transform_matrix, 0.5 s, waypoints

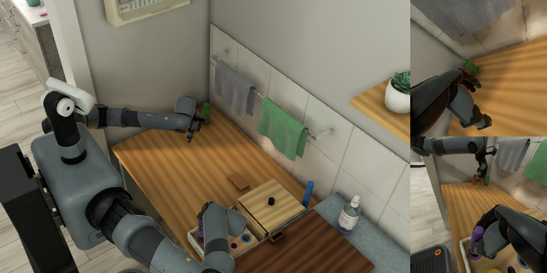R 365 -155 134, -37 29 -88, 69 72 -5, 23, tips 18 25 123, 25 64 125, 6 65 125, -14 43 56. L 574 234 140, -16 -2 -99, -77 -62 13, 68, tips 17 -4 124, 27 -89 125, 6 -89 125, -13 -40 67. Base. Camera -88 -843 1354, 40 59 -70, 83 -56 0
right matrix: -0.622 0.692 -0.367 0.365 0.627 0.721 0.295 -0.155 0.468 -0.047 -0.882 0.134; gripper: 0.023; thumb: 0.018 0.025 0.123; index: 0.025 0.064 0.125; middle: 0.006 0.065 0.125; ring: -0.014 0.043 0.056
left matrix: 0.618 -0.770 -0.159 0.574 -0.781 -0.624 -0.017 0.234 -0.086 0.134 -0.987 0.140; gripper: 0.068; thumb: 0.017 -0.004 0.124; index: 0.027 -0.089 0.125; middle: 0.006 -0.089 0.125; ring: -0.013 -0.040 0.067
base: 0.000 0.000 0.000

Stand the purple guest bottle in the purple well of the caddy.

right matrix: -0.620 0.687 -0.380 0.365 0.624 0.724 0.292 -0.158 0.476 -0.056 -0.878 0.130; gripper: 0.009; thumb: 0.018 0.037 0.120; index: 0.025 0.057 0.123; middle: 0.006 0.058 0.122; ring: -0.013 0.042 0.056
left matrix: 0.618 -0.770 -0.159 0.575 -0.781 -0.624 -0.017 0.234 -0.086 0.134 -0.987 0.140; thumb: 0.016 -0.004 0.124; middle: 0.006 -0.089 0.124; ring: -0.013 -0.040 0.066
